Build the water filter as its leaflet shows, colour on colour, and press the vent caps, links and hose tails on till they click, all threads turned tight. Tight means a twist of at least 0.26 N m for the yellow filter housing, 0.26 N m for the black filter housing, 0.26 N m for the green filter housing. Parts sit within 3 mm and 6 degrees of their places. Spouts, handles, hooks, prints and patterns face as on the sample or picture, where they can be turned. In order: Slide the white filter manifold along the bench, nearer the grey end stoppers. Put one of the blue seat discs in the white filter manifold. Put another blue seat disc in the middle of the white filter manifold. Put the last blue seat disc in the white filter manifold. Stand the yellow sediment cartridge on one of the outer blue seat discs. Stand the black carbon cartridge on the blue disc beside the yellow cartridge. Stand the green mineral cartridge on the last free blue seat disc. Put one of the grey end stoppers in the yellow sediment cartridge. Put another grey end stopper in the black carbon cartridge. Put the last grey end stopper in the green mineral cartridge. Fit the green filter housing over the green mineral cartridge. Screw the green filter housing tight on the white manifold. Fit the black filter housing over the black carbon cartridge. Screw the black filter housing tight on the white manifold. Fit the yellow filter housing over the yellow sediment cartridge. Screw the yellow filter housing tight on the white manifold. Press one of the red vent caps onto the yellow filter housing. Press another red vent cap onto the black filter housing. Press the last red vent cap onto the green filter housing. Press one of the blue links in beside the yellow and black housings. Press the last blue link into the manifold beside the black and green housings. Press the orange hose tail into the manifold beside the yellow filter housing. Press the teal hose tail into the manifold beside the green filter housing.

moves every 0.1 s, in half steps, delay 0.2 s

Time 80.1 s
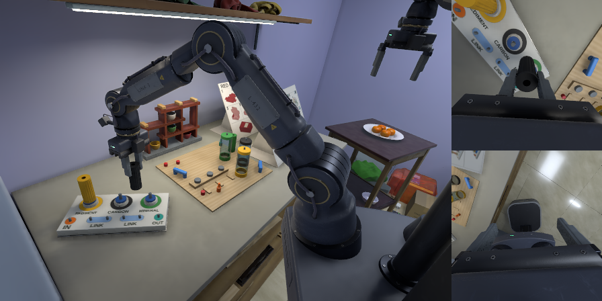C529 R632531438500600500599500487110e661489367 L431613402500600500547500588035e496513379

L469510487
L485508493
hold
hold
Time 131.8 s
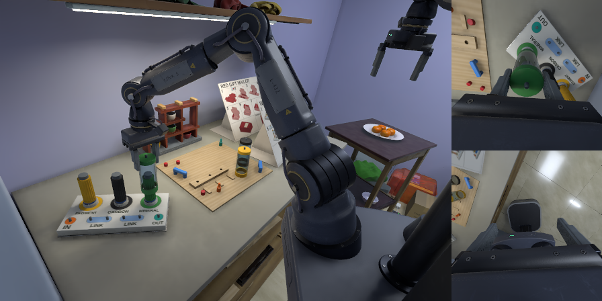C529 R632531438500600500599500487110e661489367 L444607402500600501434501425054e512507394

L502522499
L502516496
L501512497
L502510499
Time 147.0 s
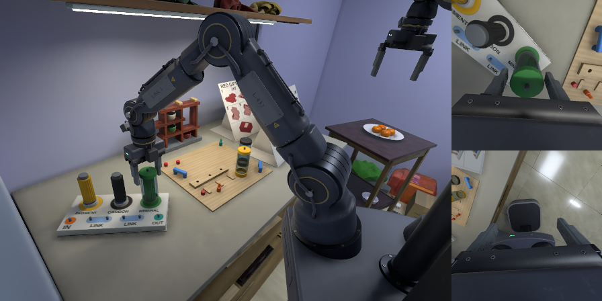C529 R632531438500600500599500487110e661488367 L444618402500600499556500583067e499509378

L503498498500384500500
L502498499500384500500
L502498499500384500500
L502498499500384500500
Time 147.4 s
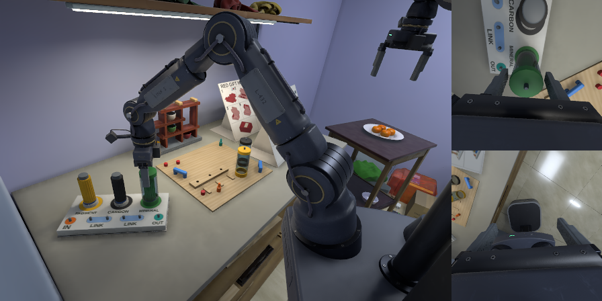C529 R632531438500600500599500487110e661488367 L444618402501600499476501597067e501509383

L501498497500386500500
L501498497500382500500
L503498498500392500500
L503498498500402500500
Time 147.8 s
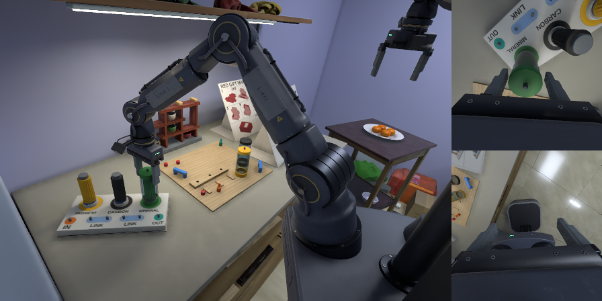C529 R632531438500600500599500487110e661488367 L444618402501600500412501547067e503510388

L502498499498420501500
L501498497498438501500
L502498499501458502500
hold
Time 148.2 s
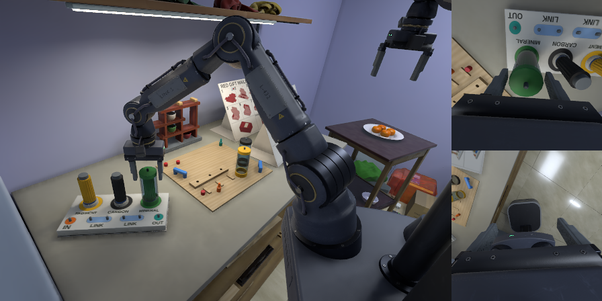C529 R632531438500600500599500487110e661488367 L444618402501600500402501482067e505512393

L502498499500496500500
L501498497500500500500
hold
L501498497500500500482
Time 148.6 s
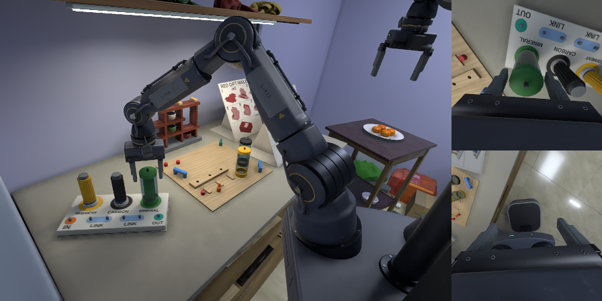C529 R632531438500600500599500487110e661488367 L444618402501600500405501470067e506512394

L502498499
hold
hold
hold
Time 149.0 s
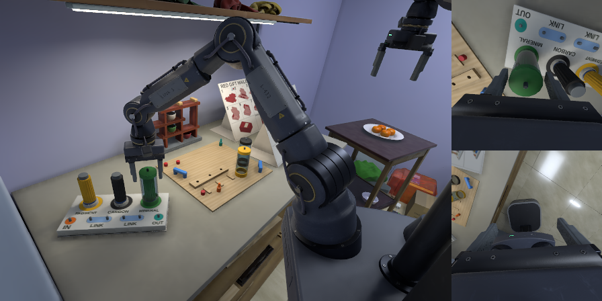C529 R632531438500600500599500487110e661488367 L444618402501600500405501470067e506512394

hold
hold
hold
L501498497501518502495
L501500497501546502500
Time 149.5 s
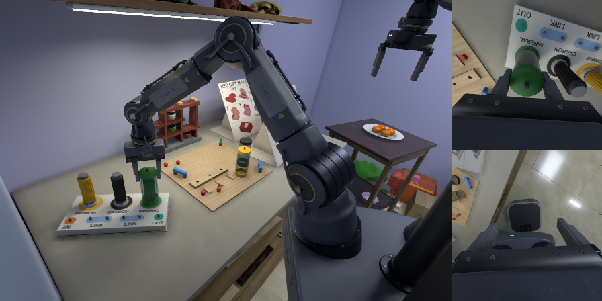C529 R632531438500600500599500487110e661488367 L444618402501600500405501470054e506512394

L501500497501576502500
L499502496501596502500
L499502496501606502500
L498502497501610502500
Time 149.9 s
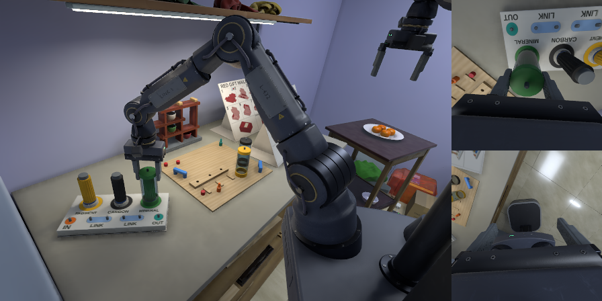C529 R632531438500600500599500487110e661488367 L444618402501600500400501509054e505511392

L498502497501612502500
L498502497501612502500
L496502498500612500500
L496502498502612499500
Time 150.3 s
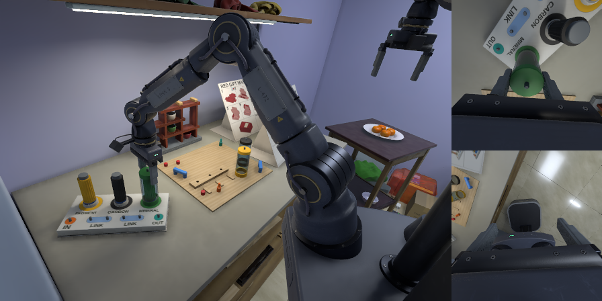C529 R633531438500600500599500487110e661488367 L445618402501600499436501577054e503510387

L496502498502612499500
L496502498502612499500
L497502499502610499500
L496502501500612500500
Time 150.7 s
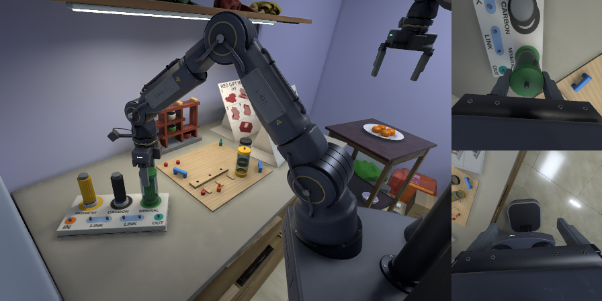C529 R633531438500600500599500487110e661488367 L445619402500600499510501599054e501509382

L496502501500608500500
L496502501500596500500
L497502502500580500500
L497502502500560500500
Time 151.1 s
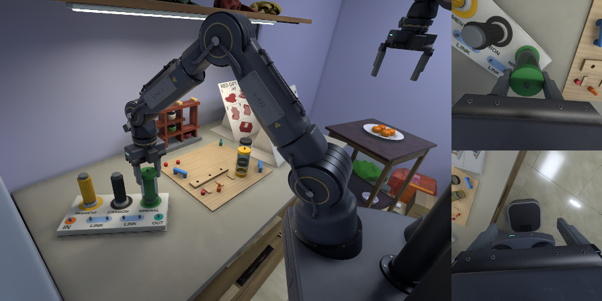C529 R633531438500600500599500487110e661489367 L444619401500600499577501564054e499509378

L497502502500540500500
L498502501500520500500
hold
hold
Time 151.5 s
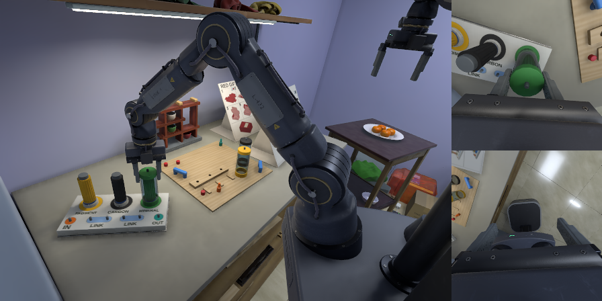C529 R632531438500600500599500487110e661489367 L444619401499600499595501531054e498509376

L499502503500526500500
L499502503500550500500
L499502503500540500500
hold
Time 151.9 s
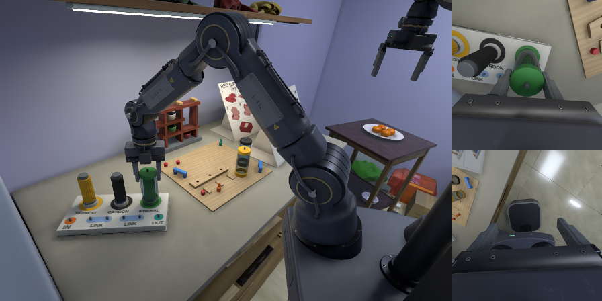C529 R632531438500600500599500487110e661489367 L444619401499600499598501519054e498509375

hold
L499502503
L499502503500504500500
L499502503500526500500
L499502503500548500500
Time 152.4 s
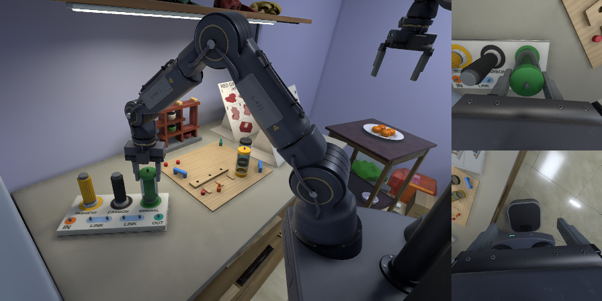C529 R632531438500600500599500487110e661488367 L444619401499600499600501506054e497509374

L499502503500540500500e491504487
hold
hold
hold
